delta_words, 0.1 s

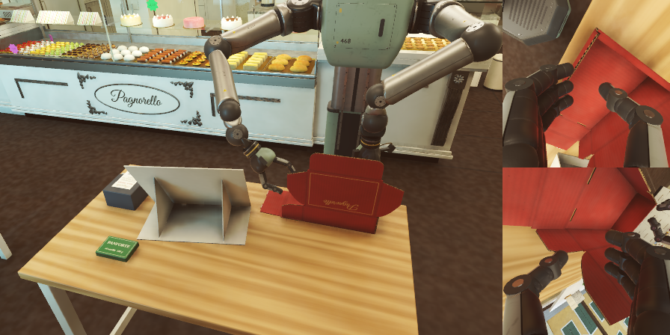R 95 723 990, 68 67 -29, 73 -59 35, 45, tips 0 -32 145, 23 31 146, 0 31 147, -23 31 147. L 362 729 1002, 0 100 3, 20 3 -98, 31, tips 0 25 145, 23 -23 146, 0 -24 147, -23 -23 147. Base. Camera 1642, -2 55 83, 100 3 0

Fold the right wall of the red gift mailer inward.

R left 13 down 26 near 39 tipnear 7 cw 3 tipright 3 open 1t500500500i500499500m500500500r500500500 L left 12 down 2 away 15 cw 15 close 1t500501501i500500500m500500500r500500500 B500500500
